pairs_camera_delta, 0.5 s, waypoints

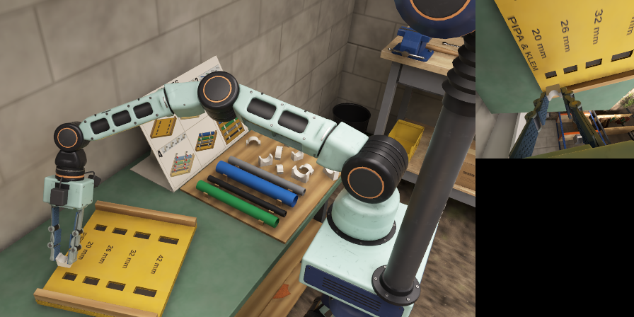R -413 224 1067, -13 98 15, 98 15 -15, 31. Base. Camera 943, 2 -79 -61

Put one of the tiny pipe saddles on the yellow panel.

position x=-3 y=+23 z=+19 grip=-10
